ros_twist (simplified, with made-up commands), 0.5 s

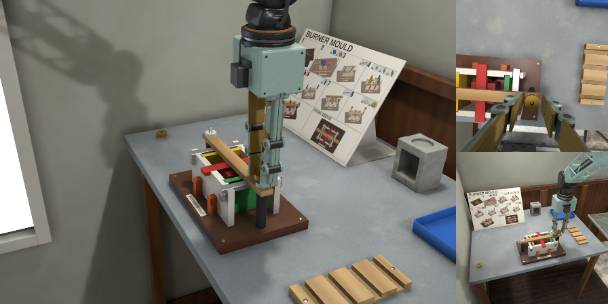R 956 -68 154, 0 0 -100, -6 -100 0, 43. Base. Camera 580 -729 571, 37 81 -45, 91 -41 0

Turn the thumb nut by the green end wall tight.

twist: {linear: {x: 0.000, y: -0.001, z: -0.001}, angular: {x: 0.00, y: 0.00, z: 1.51}}
gripper: {position: 0.043}
cmd_vel: {linear: {x: 0.000, y: 0.000}, angular: {z: 0.000}}
